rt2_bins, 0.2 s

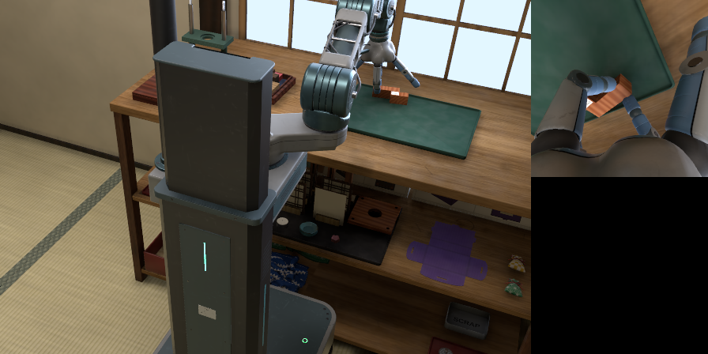R 670 -160 822, 2 -11 -99, 98 18 0, 21, tips 0 -20 157, 118 0 144, 0 20 157, -119 0 143. Base. Camera -1109 -482 1737, 75 29 -59, 38 -92 3

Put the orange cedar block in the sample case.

0 128 128 133 128 128 128 245 128 128 128 124 128 131 128 128 128 131 128 130 128 128 128
